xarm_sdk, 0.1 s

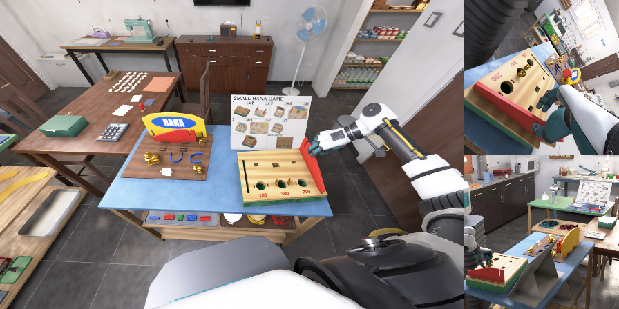R 410 -489 971, 25 0 -97, 14 99 4, 30, tips 15 24 124, 24 69 125, 6 69 125, -10 41 66, -21 39 60. Base. Head -14 49. Camera 74 -25 1485, 63 -15 -77, -24 -97 0
arm.set_servo_cartesian([410.5, -489.0, 971.4, 177.8, 14.2, 171.5])
arm.set_gripper_position(264)
arm.move_thumb(15.0, 24.2, 124.2)
arm.move_index(23.8, 68.9, 125.3)
arm.move_middle(6.0, 69.2, 125.0)
arm.move_ring(-9.6, 40.7, 65.9)
arm.move_little(-20.9, 39.4, 59.9)
base.move(0.0, 0.0, 0.0)
head.move(-13.7, 48.9)

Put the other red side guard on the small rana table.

arm.set_servo_cartesian([436.1, -477.8, 983.7, 178.8, 12.7, 163.7])
arm.set_gripper_position(283)
arm.move_thumb(15.1, 22.8, 124.1)
arm.move_index(23.8, 69.8, 125.3)
arm.move_middle(6.0, 70.1, 125.0)
arm.move_ring(-9.6, 40.7, 65.1)
arm.move_little(-20.7, 39.4, 60.0)
base.move(0.0, -0.2, 0.0)
